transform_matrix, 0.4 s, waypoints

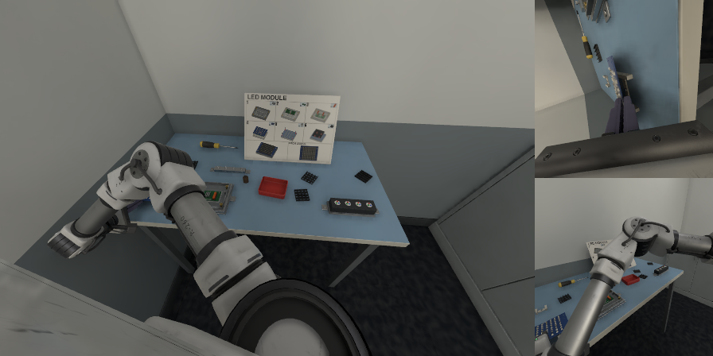R 485 605 36, 88 19 -43, -42 -9 -90, 3. Base. Camera 247 24 579, 66 20 -72, 29 -96 0
matrix: 0.212 -0.424 0.881 0.485 -0.977 -0.093 0.190 0.605 0.001 -0.901 -0.434 0.036; gripper: 0.003
base: 0.000 0.000 0.000

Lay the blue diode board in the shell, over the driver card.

matrix: 0.213 -0.433 0.876 0.492 -0.977 -0.096 0.190 0.604 0.002 -0.896 -0.444 0.098; gripper: 0.004
